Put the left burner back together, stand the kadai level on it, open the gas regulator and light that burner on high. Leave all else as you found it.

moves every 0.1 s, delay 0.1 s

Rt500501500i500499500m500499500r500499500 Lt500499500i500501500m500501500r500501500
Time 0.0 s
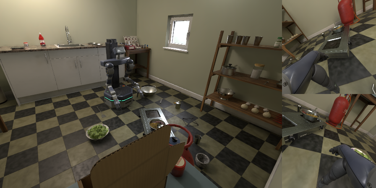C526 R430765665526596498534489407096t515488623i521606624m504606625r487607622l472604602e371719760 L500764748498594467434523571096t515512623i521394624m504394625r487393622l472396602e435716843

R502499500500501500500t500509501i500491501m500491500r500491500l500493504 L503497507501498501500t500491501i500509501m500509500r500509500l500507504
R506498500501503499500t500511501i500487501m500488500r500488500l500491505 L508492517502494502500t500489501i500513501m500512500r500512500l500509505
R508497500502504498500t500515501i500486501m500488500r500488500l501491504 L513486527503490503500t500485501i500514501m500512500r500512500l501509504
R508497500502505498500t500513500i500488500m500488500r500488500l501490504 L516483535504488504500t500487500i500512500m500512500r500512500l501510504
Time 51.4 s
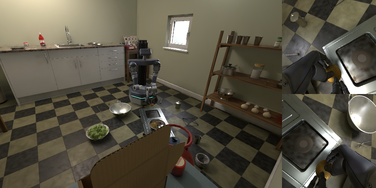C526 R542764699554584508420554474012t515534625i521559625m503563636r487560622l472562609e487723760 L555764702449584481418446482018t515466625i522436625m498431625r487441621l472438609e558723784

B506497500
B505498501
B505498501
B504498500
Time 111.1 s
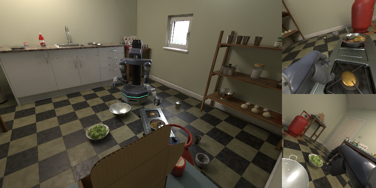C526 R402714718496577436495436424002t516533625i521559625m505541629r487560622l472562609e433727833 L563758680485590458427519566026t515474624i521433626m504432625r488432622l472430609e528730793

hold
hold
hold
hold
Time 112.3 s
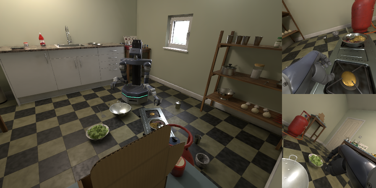C526 R402714718496577436495436424002t516533625i521559625m505541629r487560622l472562609e433727833 L563758680485590458427519566026t515474624i521433626m504432625r488432622l472430609e528730793

hold
hold
hold
hold
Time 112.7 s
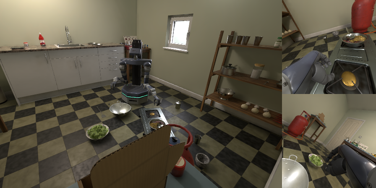C526 R402714718496577436495436424002t516533625i521559625m505541629r487560622l472562609e433727833 L563758680485590458427519566026t515474624i521433626m504432625r488432622l472430609e528730793

hold
hold
hold
hold
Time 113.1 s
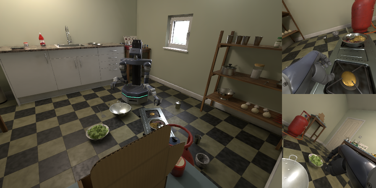C526 R402714718496577436495436424002t516533625i521559625m505541629r487560622l472562609e433727833 L563758680485590458427519566026t515474624i521433626m504432625r488432622l472430609e528730793

hold
hold
hold
hold
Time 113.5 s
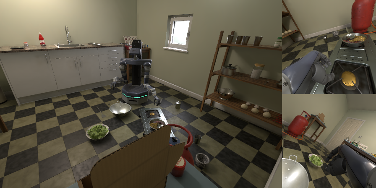C526 R402714718496577436495436424002t516533625i521559625m505541629r487560622l472562609e433727833 L563758680485590458427519566026t515474624i521433626m504432625r488432622l472430609e528730793

hold
hold
hold
hold
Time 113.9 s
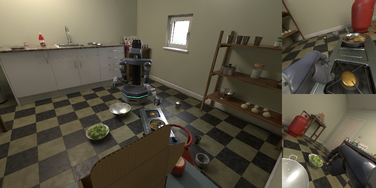C526 R402714718496577436495436424002t516533625i521559625m505541629r487560622l472562609e433727833 L563758680485590458427519566026t515474624i521433626m504432625r488432622l472430609e528730793

hold
hold
hold
hold
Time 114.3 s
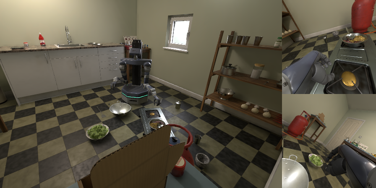C526 R402714718496577436495436424002t516533625i521559625m505541629r487560622l472562609e433727833 L563758680485590458427519566026t515474624i521433626m504432625r488432622l472430609e528730793

hold
hold
hold
hold
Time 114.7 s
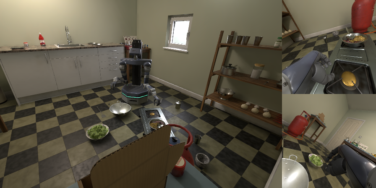C526 R402714718496577436495436424002t516533625i521559625m505541629r487560622l472562609e433727833 L563758680485590458427519566026t515474624i521433626m504432625r488432622l472430609e528730793

hold
hold
hold
R500500500t499503499i500498500m499500500r500498500l500498500 L499499500i500499500r500499500
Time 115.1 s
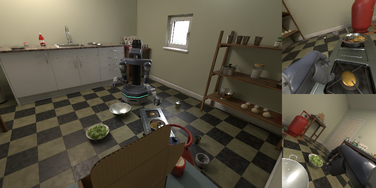C526 R402714718496577436495436424002t516533625i521559625m505541629r487560622l472562609e433727833 L563758680485590458427519566026t515474624i521433626m504432625r488432622l472430609e528730793

R499503499500503497500t499496499i500506500m499513500r500505500l500505500 L492499500500499501500t500509500i500491500m500491500r500491500l500492500
R497507498501506494500t500487499i500514500m499532496r500514500l499514500 L485499500501498502500t500512500i500488500m500488500r500488500l500489500
R496510497502509492500t500480500i500520500m500535497r500520500l500516501 L481500500502498503500
R495512496503512491500m500526497l500515500 L478500499502499503500l500495500
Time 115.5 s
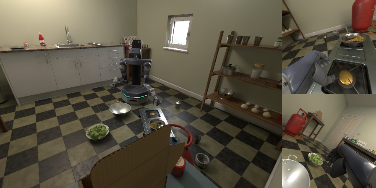C526 R401717717497578437484438424030t515523624i521571625m504566627r487572622l472573610e433727833 L557758680484590459425516564047t515484624i521422626m504422625r487422622l472420609e528730794

R495514496503513490500m500514498 L475501499502499503500
R495514496502513489500 L472500499502498504500
R495513495502512489500m500503499 L469500498502497505500
R494514495502512489500 L469500498502497505500
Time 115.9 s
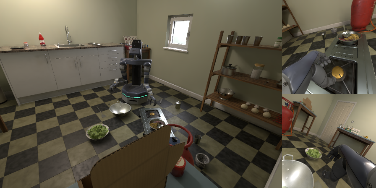C526 R398724715498581441459445427050t515514624i521579625m504579625r487580622l472581609e434727832 L545758679480590461422510562050t515486624i521421626m504420625r487420622l472418609e528730793

R494514496502513489500 L469500499502498504500
R495514496503513489500 L469500499502498504500
R495513495503513490500 L469501499502498504500
R494514495502513490500 L469501498502498505500
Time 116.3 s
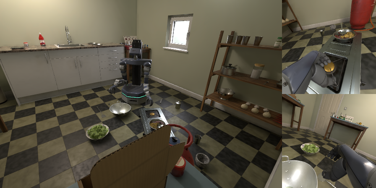C526 R396731713500583444438457435050t515514624i521579625m504580625r487580622l472582609e433728829 L531759679476590463420503560050t515486624i521421626m504420625r487420622l472418609e527730791

R494514495502513489500 L468500498503498505500
R494514496503513489500 L469500499503497504500
R494513496502513489500 L469500499502498504500
R495514496502513489500 L469501499502498505500
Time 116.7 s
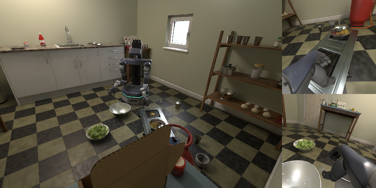C526 R393737711504584447420471448050t515514624i521579625m504580625r487580622l472582609e431729824 L517759678471589465418495556050t515486624i521421626m504420625r487420622l472418609e525729787

R494514495503513489500 L469500499502498505500
R494514495503513489500 L469500499502498504500
R495514496502513490500 L469500498502497504500
R495514496502512490500 L469501499503497505500
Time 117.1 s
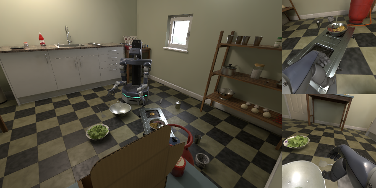C526 R391744709508585449407487465050t515514624i521579625m504580625r487580622l472582609e428730818 L502760678466588467416488553050t515486624i521421626m504420625r487420622l472418609e522728782

R494513495503512489500 L469500499503498505500
R494514495503513489500 L469500499502498504500
R494514496502513489500 L469500499502498504500
R494514496502513489500 L470500499502498505500
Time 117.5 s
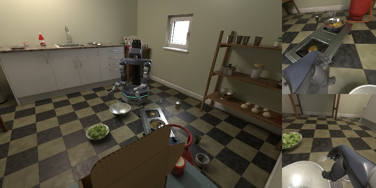C526 R389750707512586450401505484050t515514624i521579625m504580625r487580622l472582609e425730811 L488760677462587469415480549050t515486624i521421626m504420625r487420622l472418609e517726777

R494514496503512489500 L470500499502498505500
R494514496503512490500 L471500499502498504500
R495513496503512490500 L474500499502498503500
R495512496502512490500 L477500499502498503500
